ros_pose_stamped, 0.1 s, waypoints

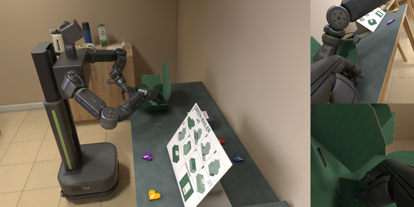R 584 -105 808, 67 0 -74, 0 100 0, 0, tips 13 35 104, 18 45 105, 4 44 105, -11 42 102, -24 41 92. L 364 -51 821, 3 -27 -96, -69 69 -22, 49, tips 13 -9 105, 17 -71 105, 3 -71 105, -10 -71 102, -23 -73 92. Base. Camera 406 -1462 1662, 9 84 -53, 99 -12 -3
right_pose: {position: {x: 0.5841, y: -0.1052, z: 0.8079}, orientation: {x: 0.002, y: 0.933, z: 0.001, w: 0.361}}
right_gripper: {position: 0.0000}
right_thumb: {thumb_x: 0.0130, thumb_y: 0.0352, thumb_z: 0.1038}
right_index: {index_x: 0.0180, index_y: 0.0454, index_z: 0.1055}
right_middle: {middle_x: 0.0038, middle_y: 0.0440, middle_z: 0.1051}
right_ring: {ring_x: -0.0110, ring_y: 0.0423, ring_z: 0.1017}
right_little: {little_x: -0.0236, little_y: 0.0406, little_z: 0.0922}
left_pose: {position: {x: 0.3637, y: -0.0514, z: 0.8212}, orientation: {x: 0.373, y: -0.917, z: 0.134, w: 0.038}}
left_gripper: {position: 0.0493}
left_thumb: {thumb_x: 0.0128, thumb_y: -0.0089, thumb_z: 0.1045}
left_index: {index_x: 0.0174, index_y: -0.0710, index_z: 0.1055}
left_middle: {middle_x: 0.0034, middle_y: -0.0706, middle_z: 0.1052}
left_ring: {ring_x: -0.0102, ring_y: -0.0710, ring_z: 0.1022}
left_little: {little_x: -0.0235, little_y: -0.0733, little_z: 0.0922}
base: {forward: 0.0000, left: 0.0000, turn_left: 0.000}

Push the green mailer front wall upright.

right_pose: {position: {x: 0.5856, y: -0.1060, z: 0.8037}, orientation: {x: 0.003, y: 0.934, z: 0.000, w: 0.358}}
right_thumb: {thumb_x: 0.0221, thumb_y: 0.0628, thumb_z: 0.0879}
right_index: {index_x: 0.0167, index_y: 0.0279, index_z: 0.0975}
right_middle: {middle_x: 0.0039, middle_y: 0.0365, middle_z: 0.1015}
right_ring: {ring_x: -0.0097, ring_y: 0.0378, ring_z: 0.1001}
right_little: {little_x: -0.0231, little_y: 0.0412, little_z: 0.0921}
left_pose: {position: {x: 0.3458, y: -0.0590, z: 0.8009}, orientation: {x: 0.387, y: -0.909, z: 0.152, w: 0.043}}
left_gripper: {position: 0.0501}
left_thumb: {thumb_x: 0.0125, thumb_y: -0.0086, thumb_z: 0.1046}
left_index: {index_x: 0.0175, index_y: -0.0710, index_z: 0.1054}
left_middle: {middle_x: 0.0034, middle_y: -0.0701, middle_z: 0.1052}
left_ring: {ring_x: -0.0103, ring_y: -0.0707, ring_z: 0.1023}
left_little: {little_x: -0.0234, little_y: -0.0742, little_z: 0.0918}
base: {forward: 0.0003, left: -0.0003, turn_left: 0.000}
